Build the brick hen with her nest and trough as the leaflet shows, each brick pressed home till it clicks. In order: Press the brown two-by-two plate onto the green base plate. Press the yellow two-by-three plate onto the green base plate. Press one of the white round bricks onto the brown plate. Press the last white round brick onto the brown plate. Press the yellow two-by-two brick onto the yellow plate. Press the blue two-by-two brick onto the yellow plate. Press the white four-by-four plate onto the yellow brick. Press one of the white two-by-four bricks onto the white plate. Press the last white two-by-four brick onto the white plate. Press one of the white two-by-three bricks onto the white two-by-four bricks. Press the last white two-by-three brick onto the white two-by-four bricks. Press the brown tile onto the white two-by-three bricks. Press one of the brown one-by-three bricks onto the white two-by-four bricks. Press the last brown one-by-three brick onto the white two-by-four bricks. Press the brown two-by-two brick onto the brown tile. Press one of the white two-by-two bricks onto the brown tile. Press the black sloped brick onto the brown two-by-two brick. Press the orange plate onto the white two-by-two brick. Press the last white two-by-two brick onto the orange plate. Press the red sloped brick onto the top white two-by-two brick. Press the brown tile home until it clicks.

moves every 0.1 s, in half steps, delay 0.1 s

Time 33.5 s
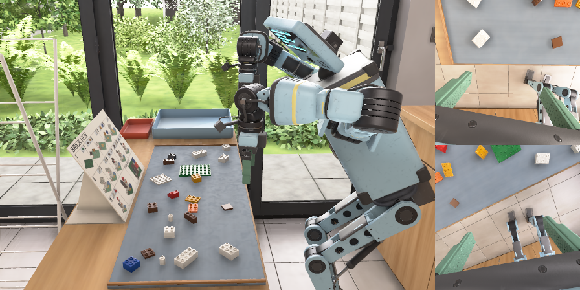C522 R528599590500600500518500598110e555558661 L525620493501600500519500598110e593563458

hold
B503503494
B510509479
B519516461
B526521449
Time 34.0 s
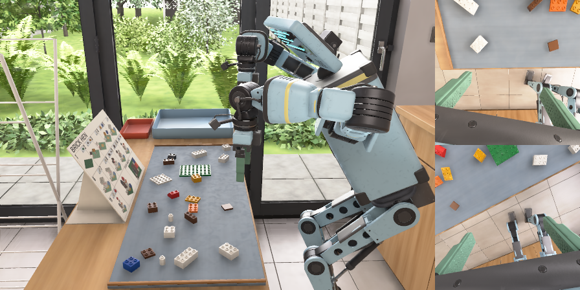C522 R526598592500600500522500598110e555558662 L518619496500600500523500597110e587563458

B528522446
B525520452
B517514466
B507506485
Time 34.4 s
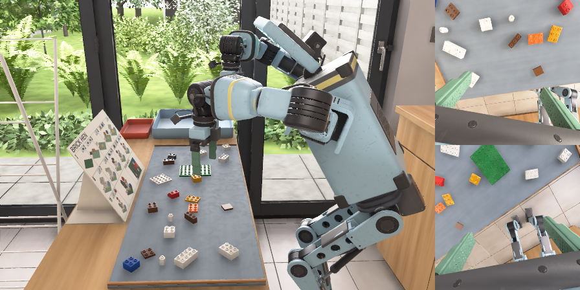C522 R513599602500600500536500593110e553558667 L491620508501600500537500593110e554563460

hold
hold
hold
hold
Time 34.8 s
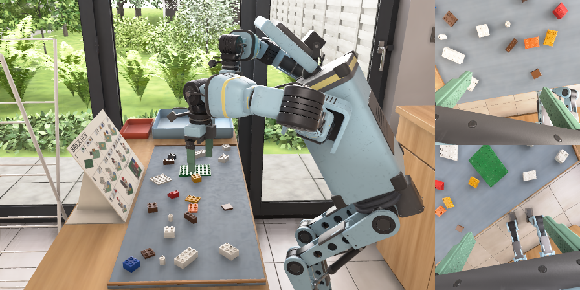C522 R513599604500600500537500593110e553558668 L490619510500600499538500592110e549563461

hold
hold
hold
R501500504 L500500500500500500460
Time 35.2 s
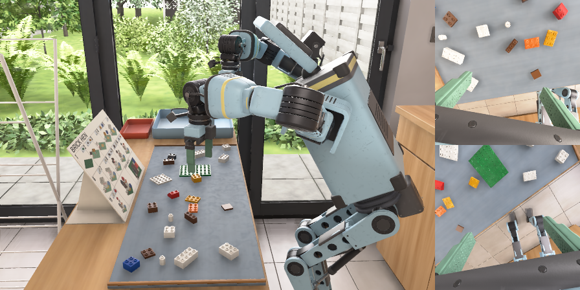C522 R513599604500600500537500593110e553558668 L490619510501600500538500592110e549563461

R503500510500502500500 L500500500500500500460
R507498521 L500500500500500500460
R510496531500504500500 L500500500500500500460
R513496541500504500500 L500500500500500500460
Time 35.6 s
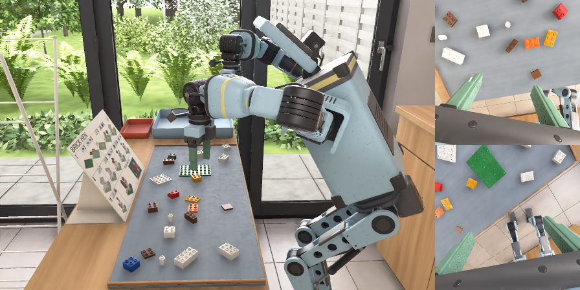C522 R514598607500600500538500592110e554558670 L490620510501600500538500592072e549563461

R515496553500506500500 L500500500500500500465
R517494561500508500500
R520492569500508500500
R524492576500508500500e538496565
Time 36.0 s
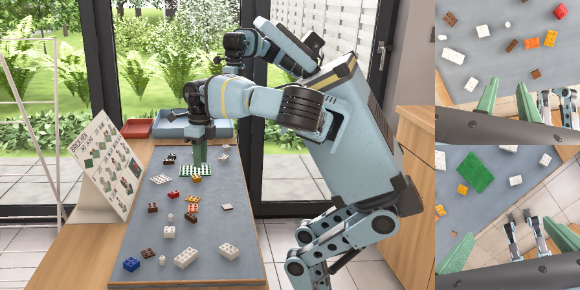C522 R517597619499600500543500590110e558558681 L490620510501600500538500592029e549564461

R526492582500510500500
R528492588502510499500
R528492594500510497500
R528492596499510498500
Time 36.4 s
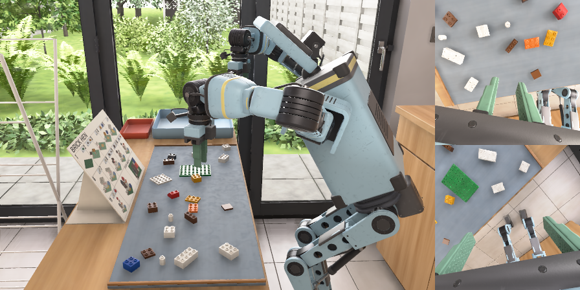C522 R523596637499600500549500587110e567558695 L490620510501600500538500592029e549564461

R529490598500512500500e561508564
R532490598502512499500e564506559
R530490597502510499500e563512554
R529492595500510500500e561518549
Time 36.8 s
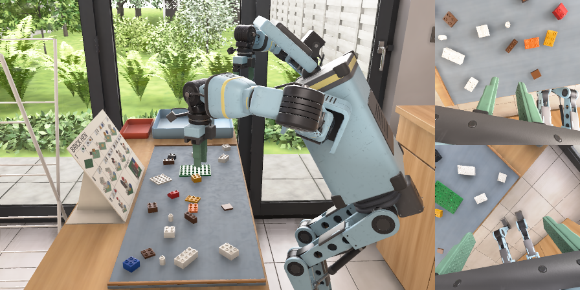C522 R530594658500600500557500582110e580561710 L490619510500600500538500592029e549563461

R528492594500510500500e562518544
R528490591502510499500
R526490585502510499500
R522494577500510500500
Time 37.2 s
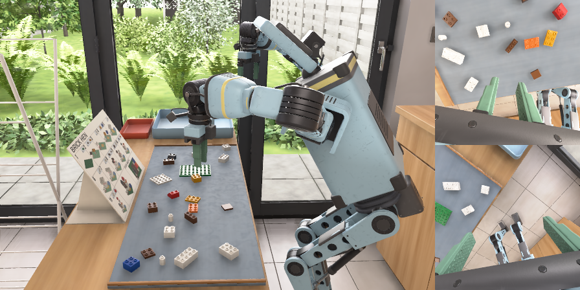C522 R536592679500600500563500578110e593565719 L490619510500600500538500592029e549564461

R522494570500508500500
R519494564502508499500
R517494556502506499500e530506511
R513496544500506500500e528502508
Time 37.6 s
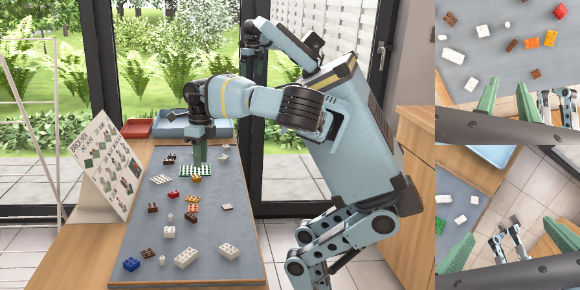C522 R540590694500600500567500574110e602569724 L490620510501600500538500592029e549564461

R510496534
R506498523
R504500515502502499500
R502500506
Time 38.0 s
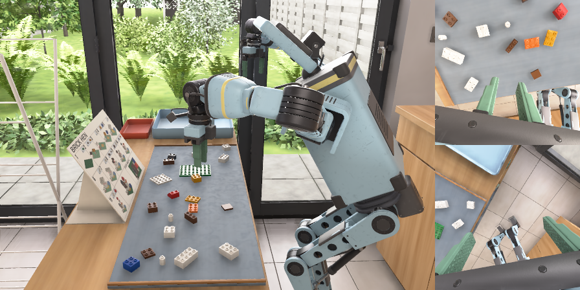C522 R542590700500600500569501572110e607569726 L490620510501600500538500592029e549564461

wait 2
R500500500
L496500495
L490502488501502502500
L484504477503502503500
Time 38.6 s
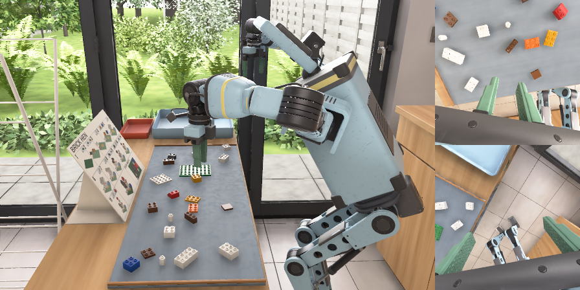C522 R543590701500600500570500572110e607570726 L489619509501600500538500592029e549564461

L479504468505504503500
L473506460507504505500e506532485
L469512453505506506500e504538483
L467518447504508505500e502544483
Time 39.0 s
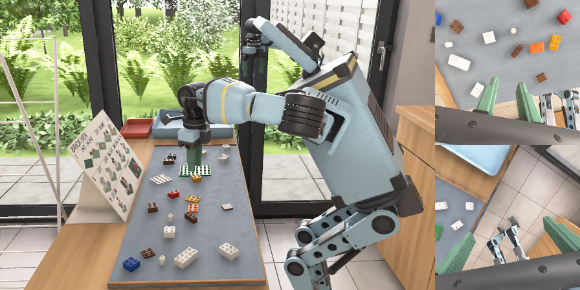C522 R543590701500600500570500572110e607570726 L485620503498600503540498591029e550568459

L466522443504510505500e499546486
L465530441504512505500e495550488
L463536442503514503500e492550491
L463540445503516503500e485552494
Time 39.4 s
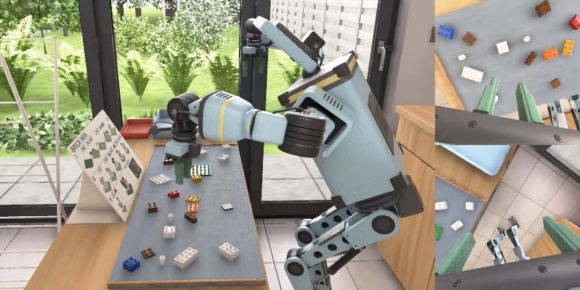C522 R543590701500600500570500572110e607570726 L477625491495600508547496588029e550578456

L464544450500518503500e479548499
L465546454498520501500e478546502
L464546460497520500500e474542506
L465542467494522499500e466536510
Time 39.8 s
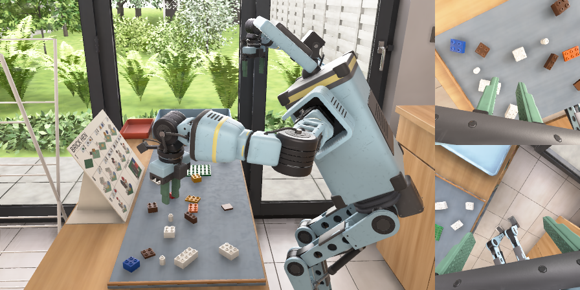C522 R543590701500600500570500572110e607570726 L469635480495599510559495580029e546589455

L467540473493524498500e467532514
L468534477493524498500
L471528480493522498500
L474522485492520499500e472516513
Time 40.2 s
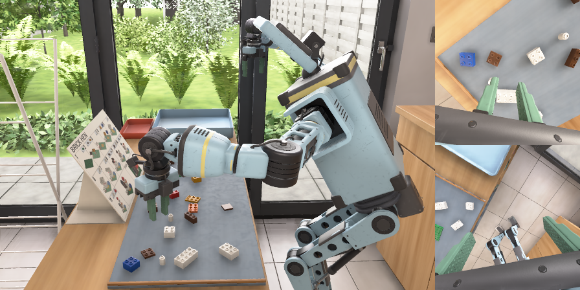C522 R543590701500600500570500572110e607569726 L461643474497600508572497569029e538597458

Re503496500 L477516488492518499500e476504515
L480510488493516498500e476500512
L482506491493512498500e480502511
L488504495494508499500
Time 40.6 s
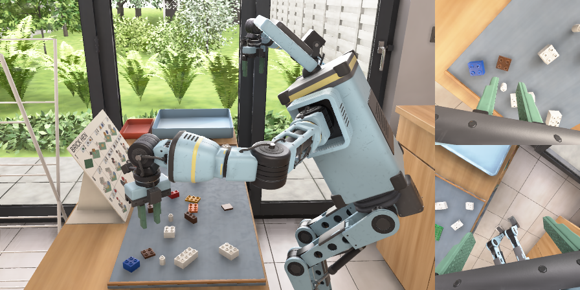C522 R543590701500600500570500572110e607569726 L456647471500600503581499558029e533599462

R500498500 L492502496497506500500
hold
hold
L500504500
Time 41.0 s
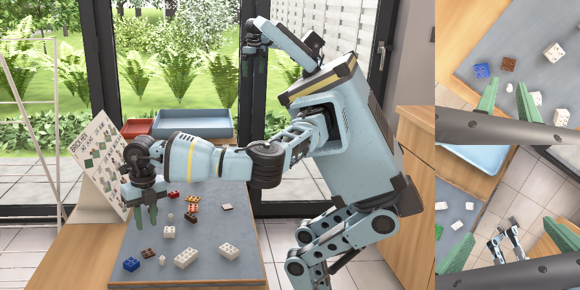C522 R543589701500600500570500572110e607569726 L454647470500600500584500554029e530599463

L502516499
L502532499
L500552500498500501500
L502564499
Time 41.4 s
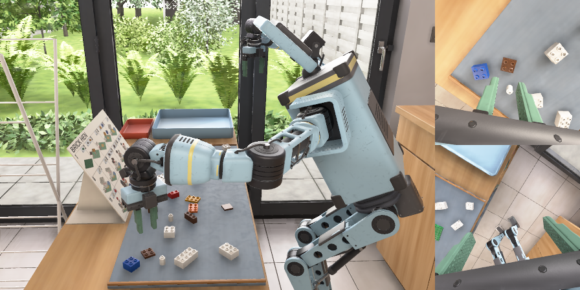C522 R543590701500600500570500572110e607569726 L454651470500600500584500554029e531600463

L502558499
L502542499
L500522500
hold
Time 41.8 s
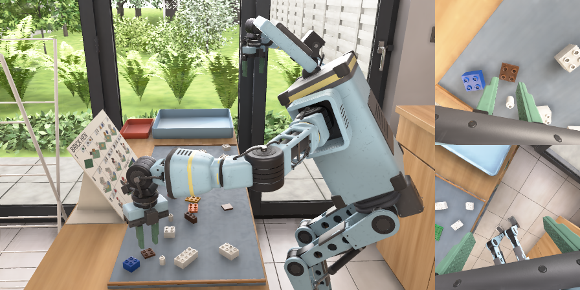C522 R543590701500600500570500572110e607569726 L454663470500600500584500554029e531602463

hold
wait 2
L495502507500502500500
L495508512
L495520509
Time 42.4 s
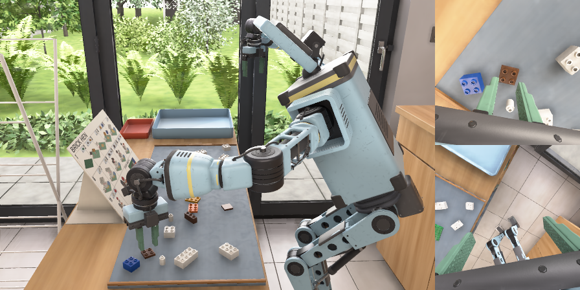C522 R543590701500600500570500572110e607569726 L453664471500600500584500554029e531602463

L498528501
L500524500
L500516500
hold
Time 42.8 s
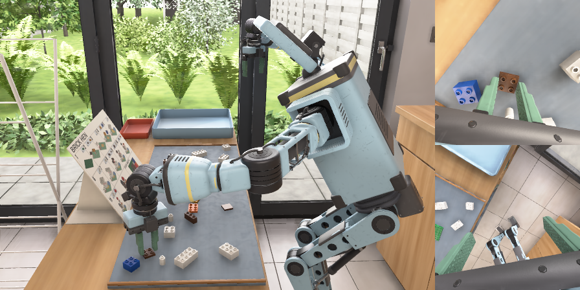C522 R543590701500600500570500572110e607569726 L453669472500600500584500554029e529603464

hold
L500500500500500500486
hold
hold
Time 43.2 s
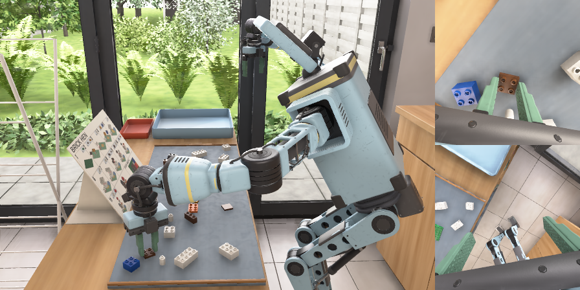C522 R543590701500600500570500572110e607569726 L453669472500600500584500554025e529604464

hold
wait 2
L500480500
L501460504
L506452526500502500500
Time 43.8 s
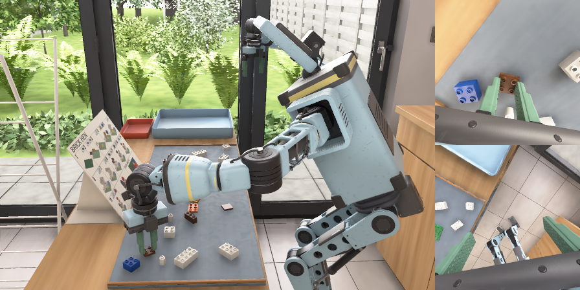C522 R542590701500600500570500572110e607569726 L453667472500600500584500554025e530603464

L512458552500506500500
L518466576502508499500
L521472594502510499500
L523480603502510499500
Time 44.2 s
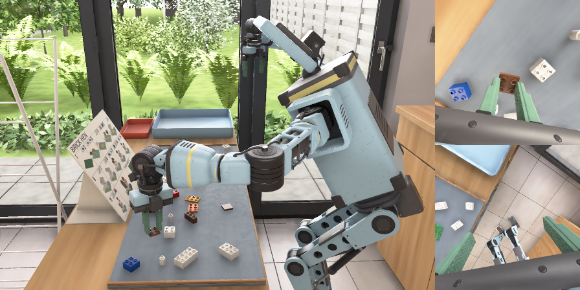C522 R543590701500600500570500572110e607569726 L456658484500600500587501550025e531601463

L524486605502510499500e486500509
L525490606502510499500e482500512
L525492606502510499500e474502519
L525496606502512499500
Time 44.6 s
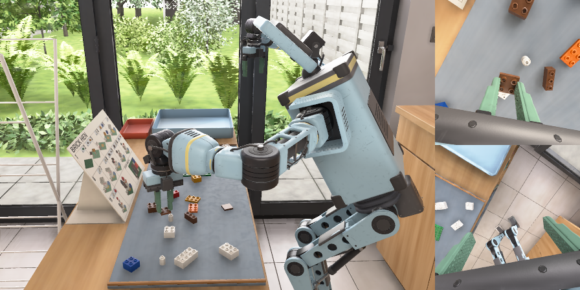C522 R543590701500600500570500572110e607569726 L462655507499600500590501543025e528601465

L525496603502512499500
L527498605502510499500
L525498606500510500500
L525498603500510500500
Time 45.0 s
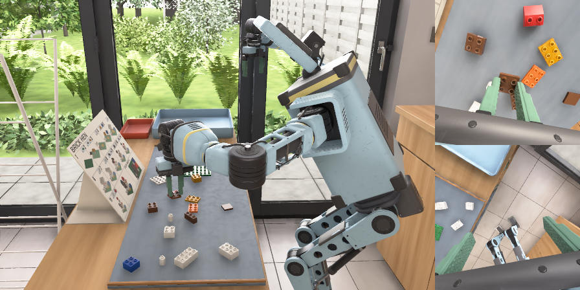C522 R543590701500600500570500572110e607569726 L468654530500600500594500535025e521604471

L525498606502510499500e454510551
L525500603502510499500e453508557
L527502605500512500500e454512564
L527504605500512500500e455514571
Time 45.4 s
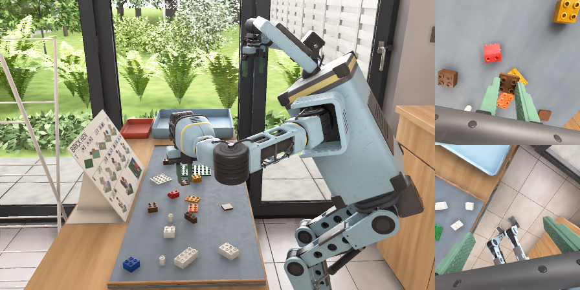C522 R543590701500600500570500572110e607569726 L474654552500600500596500528025e511606482

L527504605502510499500e457514577
L525506603502510499500e461512579
L524506605500510500500
L527508605500510500500
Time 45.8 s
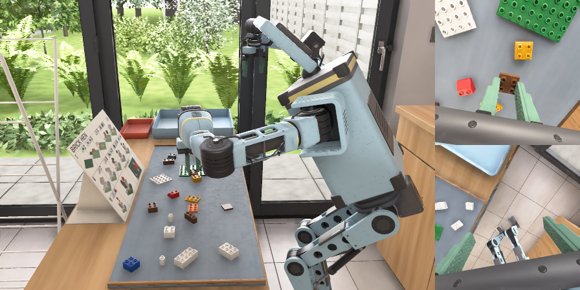C522 R543590701500600500570500572110e607569726 L480655575500600500598500520025e502609499

L527510605500510500500
L524516602501510502500
L524522599501510502500
L524530592500510500500e493512583
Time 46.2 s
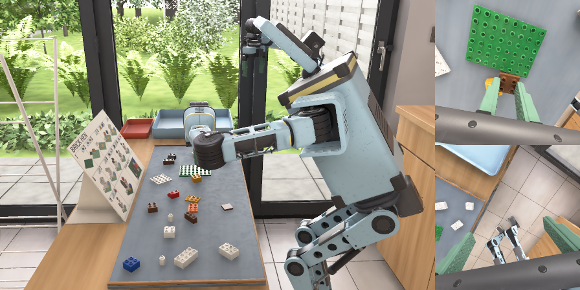C522 R543590701500600500570500572110e607569726 L485657597500600500599500513025e496613519

L520534582502510499500e498512574
L514534561
L510532541501504502500
L507520521
